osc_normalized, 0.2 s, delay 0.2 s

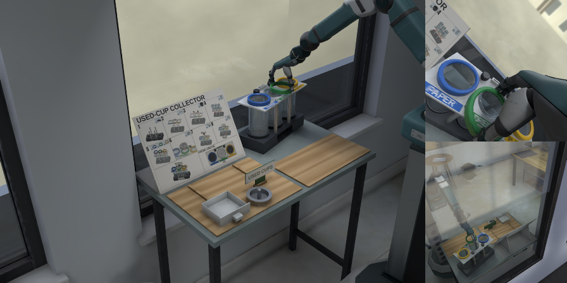R 87 -649 261, 0 0 -100, 2 -100 0, 90, tips 15 -7 124, 21 98 125, 4 98 125. Base. Camera 1557 540 1077, -58 -64 -50, -73 68 -3

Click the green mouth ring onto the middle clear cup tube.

[-0.015, -0.081, -0.031, -0.004, 0.009, -0.013, -0.56, 0.000, 0.000, 0.000, 0.000, 0.000, 0.000, 0.000, 0.000, 0.000, 0.000, 0.000, 0.000]
